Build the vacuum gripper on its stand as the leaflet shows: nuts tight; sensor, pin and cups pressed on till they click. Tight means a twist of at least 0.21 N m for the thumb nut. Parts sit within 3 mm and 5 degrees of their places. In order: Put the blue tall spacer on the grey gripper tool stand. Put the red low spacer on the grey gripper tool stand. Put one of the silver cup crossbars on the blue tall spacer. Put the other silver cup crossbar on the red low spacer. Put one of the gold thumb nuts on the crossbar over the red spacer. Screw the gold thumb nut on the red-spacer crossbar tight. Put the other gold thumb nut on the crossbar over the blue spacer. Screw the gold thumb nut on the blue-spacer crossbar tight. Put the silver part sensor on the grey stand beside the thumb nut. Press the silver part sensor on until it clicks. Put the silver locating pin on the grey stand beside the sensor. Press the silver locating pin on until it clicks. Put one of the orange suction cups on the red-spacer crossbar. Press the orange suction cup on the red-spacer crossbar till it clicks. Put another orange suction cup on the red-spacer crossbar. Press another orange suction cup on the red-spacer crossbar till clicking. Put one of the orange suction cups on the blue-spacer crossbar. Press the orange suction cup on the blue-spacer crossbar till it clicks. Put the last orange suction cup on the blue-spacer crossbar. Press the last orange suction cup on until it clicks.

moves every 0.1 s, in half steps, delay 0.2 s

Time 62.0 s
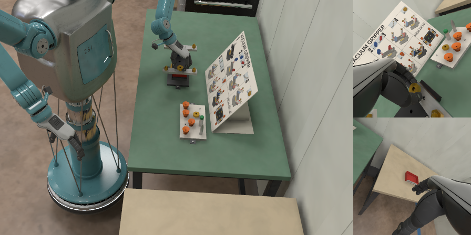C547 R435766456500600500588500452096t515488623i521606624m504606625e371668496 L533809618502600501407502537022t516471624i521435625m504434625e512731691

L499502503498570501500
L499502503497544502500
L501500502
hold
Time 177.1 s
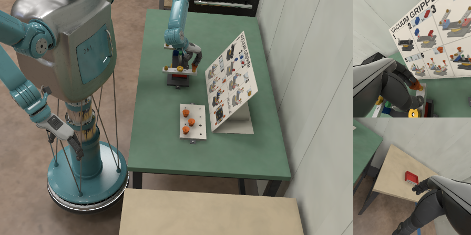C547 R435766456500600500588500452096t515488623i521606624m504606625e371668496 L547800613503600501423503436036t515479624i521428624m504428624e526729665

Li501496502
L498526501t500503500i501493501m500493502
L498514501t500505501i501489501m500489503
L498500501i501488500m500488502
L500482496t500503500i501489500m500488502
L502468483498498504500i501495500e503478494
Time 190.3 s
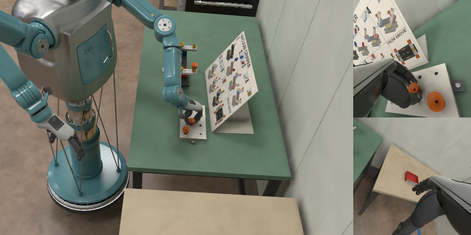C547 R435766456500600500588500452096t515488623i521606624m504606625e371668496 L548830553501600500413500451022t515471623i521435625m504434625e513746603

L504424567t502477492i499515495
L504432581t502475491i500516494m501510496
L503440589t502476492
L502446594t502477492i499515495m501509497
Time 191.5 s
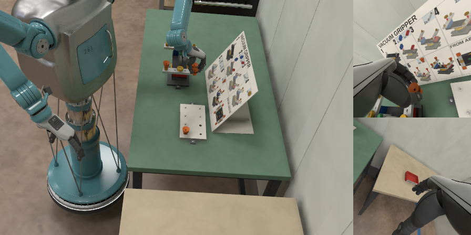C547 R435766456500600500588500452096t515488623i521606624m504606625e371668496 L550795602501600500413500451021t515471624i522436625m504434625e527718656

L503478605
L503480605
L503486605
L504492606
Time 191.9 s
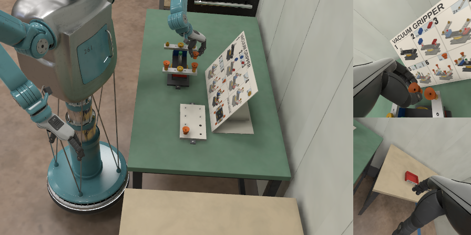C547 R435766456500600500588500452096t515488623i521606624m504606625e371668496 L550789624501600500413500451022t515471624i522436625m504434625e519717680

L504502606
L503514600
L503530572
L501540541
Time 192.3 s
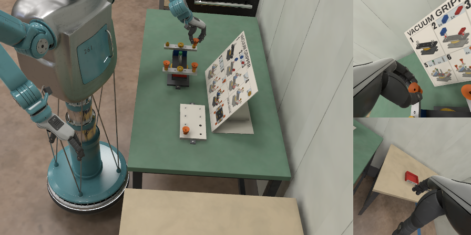C547 R435766456500600500588500452096t515488623i521606624m504606625e371668496 L551788646500600500413500451022t515471624i522436625m504434625e503723701

L500528516
hold
hold
hold
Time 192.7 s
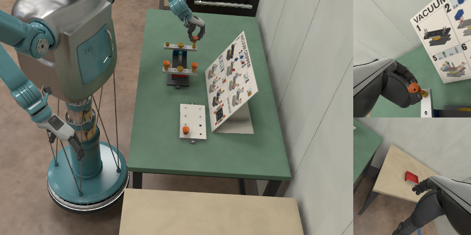C547 R435766456500600500588500452096t515488623i521606624m504606625e371668496 L552794657500600500413500451022t515471624i522436625m504434625e495728707

L502506499501500502500
L502514499
L502516499501500502500
L501514502
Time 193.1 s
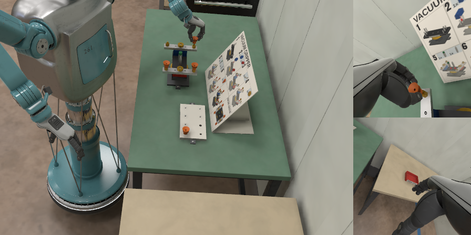C547 R435766456500600500588500452096t515488623i521606624m504606625e371668496 L552795657500600500413500451022t515471624i522436625m504434625e496728707

L501512502
L500510500
hold
hold
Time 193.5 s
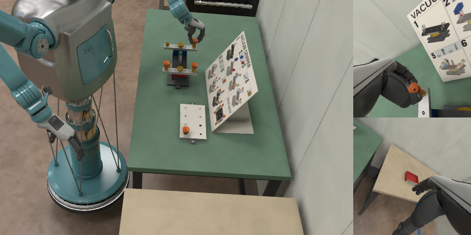C547 R435766456500600500588500452096t515488623i521606624m504606625e371668496 L552798657499600501413500450022t515471624i522436625m504434625e497728706

hold
Lt501490497i499506498m500504498
Lt499500500i500501500m500501500
L500500500t500501500i500499500m500499500
Lt500501500i500498500m500498500
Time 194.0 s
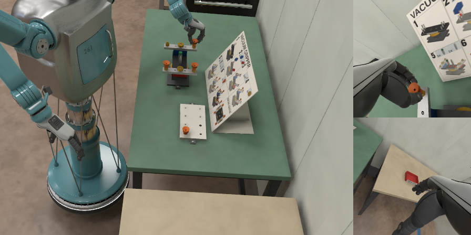C547 R435766456500600500588500452096t515488623i521606624m504606625e371668496 L552798657499600501413500451022t515472624i521435625m504434625e497727706

Lt500501500i500498500m500497500
Lt500502500i500497500m500497500
Lt500506500i500494500m500495500
hold
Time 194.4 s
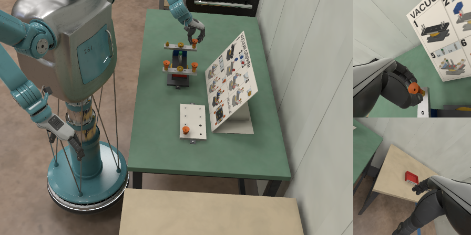C547 R435766456500600500588500452096t515488623i521606624m504606625e371668496 L552798657499600501413500451027t515474624i522433625m504431625e497727706

hold
hold
hold
hold
hold
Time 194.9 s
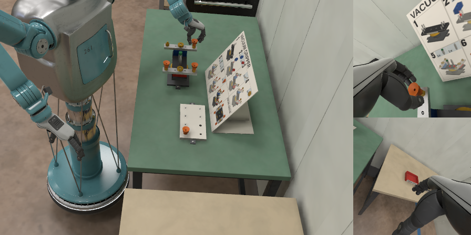C547 R435766456500600500588500452096t515488623i521606624m504606625e371668496 L552798657499600501413500451038t515480624i522427625m504427625e497727706

hold
L500490500
L500476500
L496472498
L490480494499500498500
L481490491
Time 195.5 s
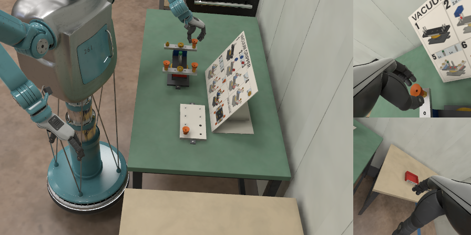C547 R435766456500600500588500452096t515488623i521606624m504606625e371668496 L552795657499600501413500451038t515480624i522427625m504427625e496728707

L473498486
L476504486
L487508494
L496514498
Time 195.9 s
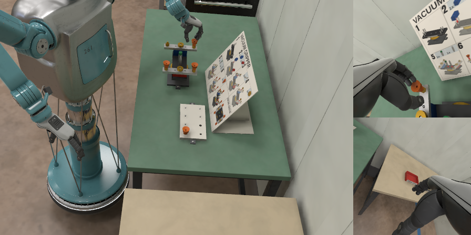C547 R435766456500600500588500452096t515488623i521606624m504606625e371668496 L547793655500600500413500451038t515480624i522427625m504427625e495728707

L500520500
L498522501
L498526501i500498501
L498528501m500498502
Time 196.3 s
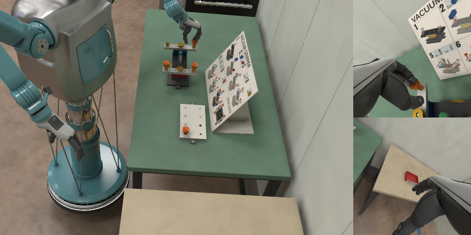C547 R435766456500600500588500452096t515488623i521606624m504606625e371668496 L547795654502600500413502451037t515480624i521428624m504428624e496728707

L497528502499500505500
Li500496502m501497503
Lm501496503
Li500495502
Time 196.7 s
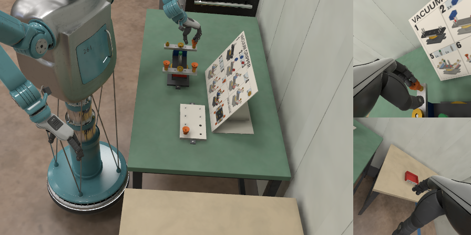C547 R435766456500600500588500452096t515488623i521606624m504606625e371668496 L547795654504600501413504450036t515480624i521429624m504429624e497728706

Lm501495503
Li500494502
L497522502t500505500i500488501m501489502
L497508502i500487501m502488503
L499490498i499487500m502488502
L504470491i499489500m501490502
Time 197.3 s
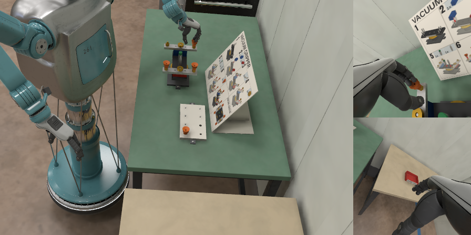C547 R435766456500600500588500452096t515488623i521606624m504606625e371668496 L546795654503600501413503450041t515482624i521426626m504426625e497728706

L500462465i500500499m500497499
L494468427498504501500i501505499m499504498
L495484401500506500500i501506499m499506498
L496498391i500504500m499505499
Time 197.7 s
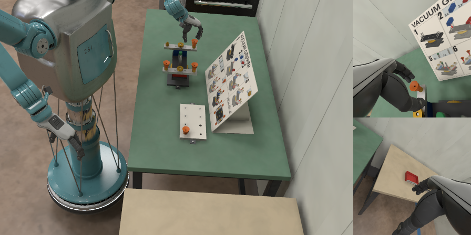C547 R435766456500600500588500452096t515488623i521606624m504606625e371668496 L546790651500600500413500450055t515484624i520415626m505415627e498726705

L496508391501504502500
L495512392500506500500
L495516392498506501500
L495520392498504501500
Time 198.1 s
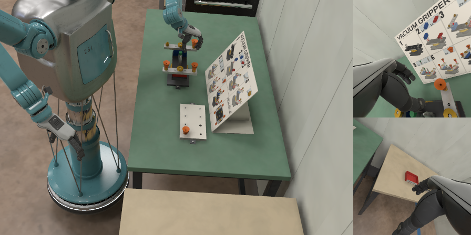C547 R435766456500600500588500452096t515488623i521606624m504606625e371668496 L545789626500600501411500454049t515485624i521421625m504421625e515721687

L496524391500504500500
L496526394500506500500
L494526395e519512394
L494528395497506499500e510514394
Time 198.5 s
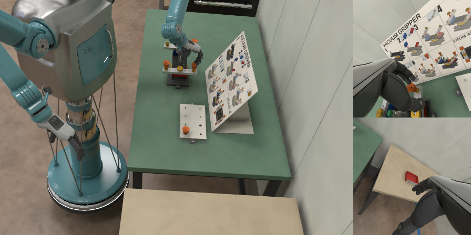C547 R435766456500600500588500452096t515488623i521606624m504606625e371668496 L544793603500600501410500457049t515485624i521421625m504421625e526721664

L496532394
L497534395499506498500
L495536396500506500500
L496538398500506500500
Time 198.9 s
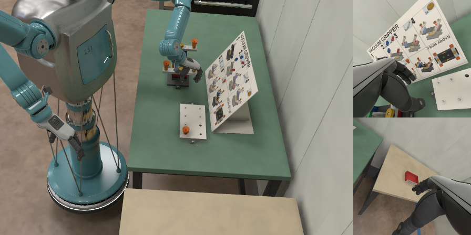C547 R435766456500600500588500452096t515488623i521606624m504606625e371668496 L543800581500600500408500460049t515485624i521421625m504421625e529725641

L495540401
L495544401497504499500
L497550404497506499500
L498558409499506498500
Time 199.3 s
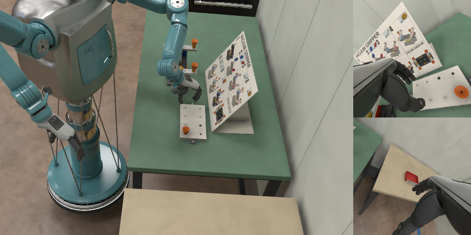C547 R435766456500600500588500452096t515488623i521606624m504606625e371668496 L542808559499600501407500463049t515485624i521421625m504421625e524732620

L499562427e442564432
L499562454e449570460
L501548481e467554487
L502524496
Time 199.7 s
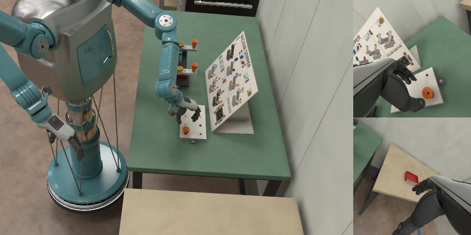C547 R435766456500600500588500452096t515488623i521606624m504606625e371668496 L541820542499600501406499465049t515485624i521421625m504421625e513743602

L504508502499502498500
L503502501
hold
hold
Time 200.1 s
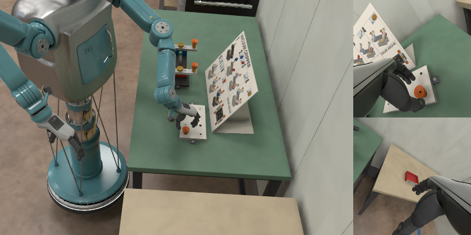C547 R435766456500600500588500452096t515488623i521606624m504606625e371668496 L541825540500600500406500466049t515485624i521422625m504421625e509750599

L501514502t500495500i500506500m500505500
L501528502t500490500i500511500m500511500e488528500
L501530502t500489500i500512500m500512500e484532500
L500524500t500490500i500510500m500511500e487524501
L500512500t500496500i500505500m500505500
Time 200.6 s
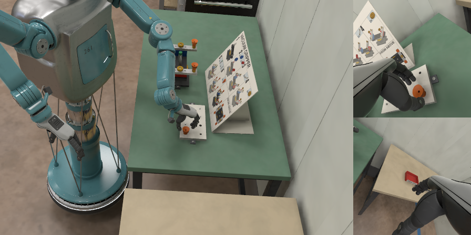C547 R435766456500600500588500452096t515488623i521606624m504606625e371668496 L541828540500600500406500466040t515481624i521427625m504426625e508752599

Li500503499m500501499
Lt501487496i500508497m500504498
Lt502476492i499514495m500507497
Lt503473490i499516494m500509497
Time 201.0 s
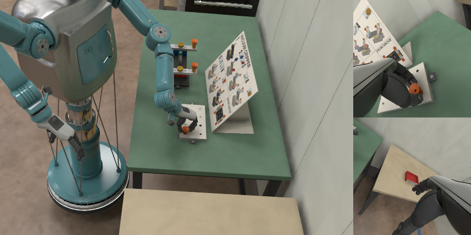C547 R435766456500600500588500452096t515488623i521606624m504606625e371668496 L541831541500600500406500466026t515475624i521435625m504434625e506756599

Lt502474490i499518494m501511496
Lt501481494i500514496m501509497
L500498500t501484495i500512496
L499478503500498500500
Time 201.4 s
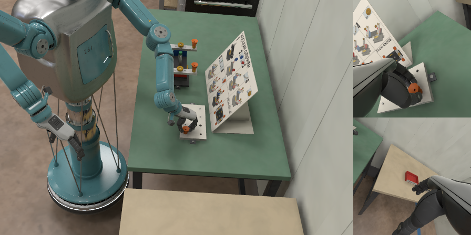C547 R435766456500600500588500452096t515488623i521606624m504606625e371668496 L541831541500600500406500466021t516471623i521436625m504434625e506756599

L498454508500494500500t501484496i499511497m500508498e522484517
L494434538500476500500t501484496i499509497m500507498e538472533
L487428573500454500500t501483495i499510497
L482428601500436500500t501481494i499511496m500507497
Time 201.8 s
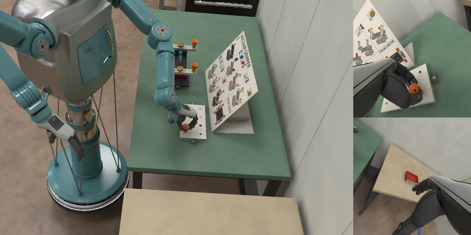C547 R435766456500600500588500452096t515488623i521606624m504606625e371668496 L541826541500600500406500465022t515473624i522437625m504435625e508754601

L479434614501428502500t501479493i499512496m500508497e548460562
L478442622501424502500e548440562
L478448624503420501500t502478493i499513496e543432565
L477452627504418502500e536430574
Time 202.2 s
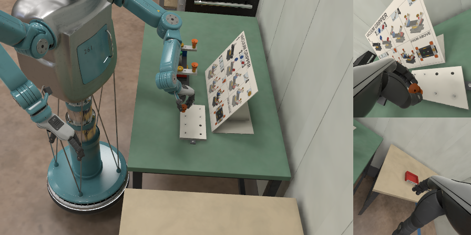C547 R435766456500600500588500452096t515488623i521606624m504606625e371668496 L538813557500600499424500435022t515473624i521437625m504435625e519747613

L476454630502418503500e531426581
L476456630502418503500e524422593
L476460630502418503500t501480494i499512496m501508497e514420599
L475462628502416503500e503434612
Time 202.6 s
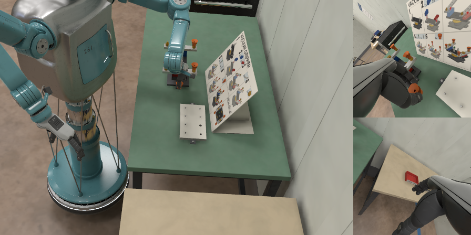C547 R435766456500600500588500452096t515488623i521606624m504606625e371668496 L533801586501600499478499403022t515472624i521437625m503435625e527732629

L474466629502416503500e492464630
L475472631502418503500t501481494i500511496e480486639
L476474630501418502500
L475478628501418502500m501507497
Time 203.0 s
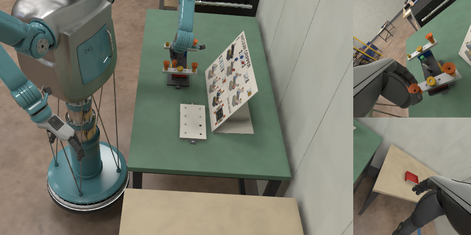C547 R435766456500600500588500452096t515488623i521606624m504606625e371669496 L528793613501600499536499407022t515472624i521437625m504435625e528719653

L475484628501418502500
L477494627501418502500
L476506618502424503500
L483526586503446501500t502480493i499512496m500509497
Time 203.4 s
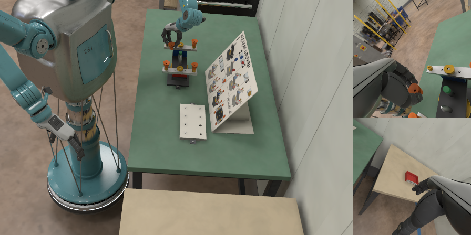C547 R435766456500600500588500452096t515488623i521606624m504606625e371668496 L523788640501600499582499443022t515472624i522437625m504434625e517720685

L492538549503468501500
L498528520
L499510505500496500500t502479493
Lt502478493i499513496
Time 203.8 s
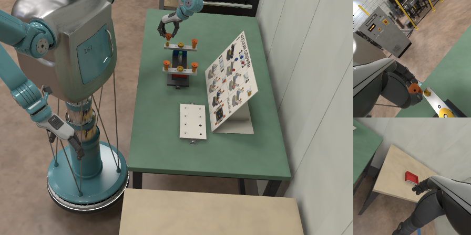C547 R435766456500600500588500452096t515488623i521606624m504606625e371668496 L519791658501600499598499479022t515472624i522437625m504434625e501726703

L500500500
hold
L500504500
L497506502497500499500
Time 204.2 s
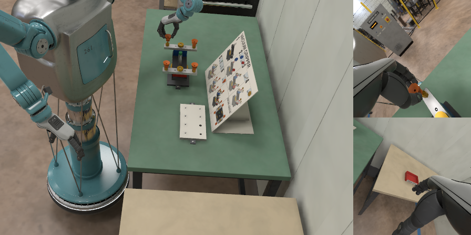C547 R435766456500600500588500452096t515488623i521606624m504606625e371668496 L519794660500600500598500483022t515472623i522437625m504434625e501726703

L498506504t502480494i498512496
L499508503497500499500
L500510500
L500512500
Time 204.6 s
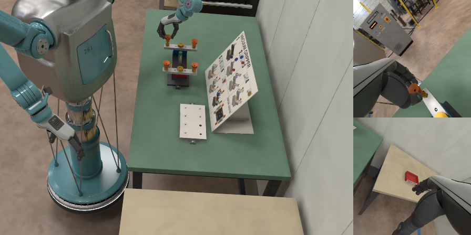C547 R435766456500600500588500452096t515488623i521606624m504606625e371668496 L518795660501600498598499482022t515472623i522437625m504434625e500726704

L500512500
L498510501
L500506500
hold
